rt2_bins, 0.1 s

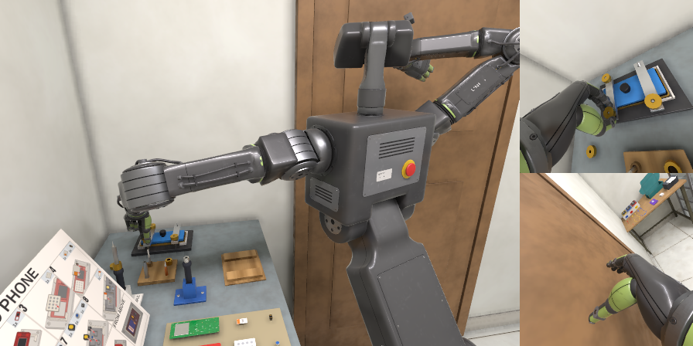R 216 -382 586, 82 -55 -14, -57 -80 -20, 96, tips 15 -12 123, 21 106 124, 4 106 125, -13 107 122, -28 104 102. L 449 523 58, -1 1 -100, -100 7 1, 17, tips 18 -31 124, 24 -64 126, 6 -62 125, -10 -41 57, -22 -42 51. Base. Camera -529 609 578, 84 -45 -32, -48 -88 -2

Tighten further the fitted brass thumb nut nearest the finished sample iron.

0 128 128 128 128 128 128 0 128 128 128 128 128 128 128 128 128 128 128 128 128 128 128 128 128 128 128 128 108 248 128 128 128 128 130 127 128 128 128 128 128 128 128 128 128 128 128 128
